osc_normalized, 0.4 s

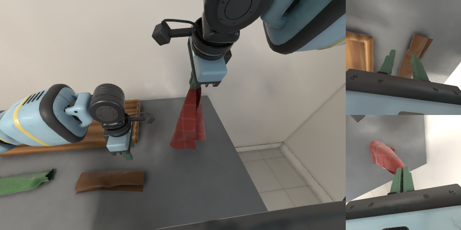R 465 -103 328, 47 0 -88, 88 0 47, 3. L 412 108 112, 0 0 -100, -100 1 0, 36. Base. Head -7 45. Camera 167 -10 510, 71 -9 -70, -12 -99 0

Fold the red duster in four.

[0.000, 0.000, 0.000, 0.000, 0.000, 0.000, 0.94, 0.000, 0.000, 0.000, 0.000, 0.000, 0.000, 0.35, 0.000, 0.000, 0.000, 0.000, 0.000]
